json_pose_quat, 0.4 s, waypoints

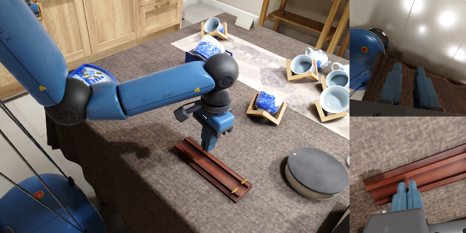R 443 -453 845, 0 -1 -100, -15 -99 1, 5. L 331 399 857, 0 0 -100, 98 21 0, 22. Base. Camera 22 -744 1383, 53 53 -66, 73 -68 4
{"right": {"position": [0.443, -0.453, 0.845], "rotation": [0.004, 0.997, -0.075, -0.001], "gripper": 0.005}, "left": {"position": [0.331, 0.399, 0.857], "rotation": [0.001, 0.628, 0.779, 0.000], "gripper": 0.022}, "base": [0.000, 0.000, 0.000]}

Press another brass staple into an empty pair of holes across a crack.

{"right": {"position": [0.415, -0.313, 0.844], "rotation": [-0.001, 0.980, -0.198, -0.003], "gripper": 0.000}, "left": {"position": [0.331, 0.399, 0.858]}}
